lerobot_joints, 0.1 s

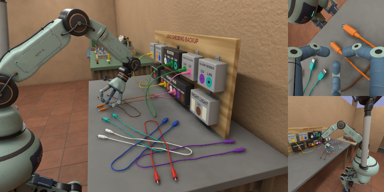R joints -23 39 84 -1 88 5, 343 171 30, -62 -23 -75, 70 26 -67, 27, tips 0 -22 133, 19 10 132, -19 11 132. Torso joints 171. Base. Camera 315 -790 424, 22 91 -35, 97 -25 -4
{"j1.pos": -23.4, "j2.pos": 39.5, "j3.pos": 84.5, "j4.pos": -1.4, "j5.pos": 87.6, "j6.pos": 4.8, "grip.pos": 19, "thumb_x.pos": 0.0, "thumb_y.pos": -21.9, "thumb_z.pos": 132.6, "index_x.pos": 18.7, "index_y.pos": 10.5, "index_z.pos": 132.4, "middle_x.pos": -18.6, "middle_y.pos": 10.9, "middle_z.pos": 132.4, "t1.pos": 171.2, "forward.pos": 0.0, "left.pos": 0.0, "turn_left.pos": 0.0}

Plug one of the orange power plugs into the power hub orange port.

{"j1.pos": -23.4, "j2.pos": 39.6, "j3.pos": 87.0, "j4.pos": -1.4, "j5.pos": 85.0, "j6.pos": 4.8, "grip.pos": 19, "thumb_x.pos": 0.0, "thumb_y.pos": -21.4, "thumb_z.pos": 133.1, "index_x.pos": 18.5, "index_y.pos": 10.9, "index_z.pos": 132.7, "middle_x.pos": -18.4, "middle_y.pos": 10.3, "middle_z.pos": 132.6, "t1.pos": 171.1, "forward.pos": 0.0, "left.pos": 0.1, "turn_left.pos": 0.0}
